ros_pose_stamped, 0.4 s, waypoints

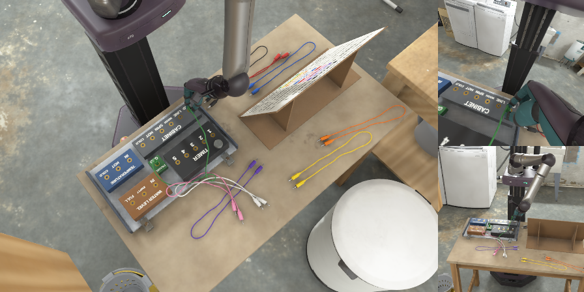R 308 18 85, 0 -39 -92, -100 2 -1, 0, tips 12 35 126, 16 57 127, 6 45 66, -10 42 59, -21 41 53. Base. Camera 845 -233 1149, -33 21 -92, 63 77 -5
pose: {position: {x: 0.3077, y: 0.0184, z: 0.0847}, orientation: {x: 0.687, y: -0.700, z: 0.142, w: 0.138}}
gripper: {position: 0.0001}
thumb: {thumb_x: 0.0119, thumb_y: 0.0355, thumb_z: 0.1258}
index: {index_x: 0.0159, index_y: 0.0567, index_z: 0.1268}
middle: {middle_x: 0.0065, middle_y: 0.0445, middle_z: 0.0656}
ring: {ring_x: -0.0100, ring_y: 0.0418, ring_z: 0.0585}
little: {little_x: -0.0215, little_y: 0.0409, little_z: 0.0532}
base: {forward: 0.0000, left: 0.0000, turn_left: 0.000}

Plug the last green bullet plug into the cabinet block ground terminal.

pose: {position: {x: 0.2873, y: 0.0298, z: 0.0711}, orientation: {x: 0.683, y: -0.664, z: 0.223, w: 0.208}}
gripper: {position: 0.0000}
thumb: {thumb_x: 0.0141, thumb_y: 0.0478, thumb_z: 0.1227}
index: {index_x: 0.0177, index_y: 0.0451, index_z: 0.1232}
middle: {middle_x: 0.0065, middle_y: 0.0445, middle_z: 0.0649}
ring: {ring_x: -0.0101, ring_y: 0.0419, ring_z: 0.0586}
little: {little_x: -0.0210, little_y: 0.0409, little_z: 0.0533}
base: {forward: 0.0002, left: 0.0000, turn_left: 0.000}
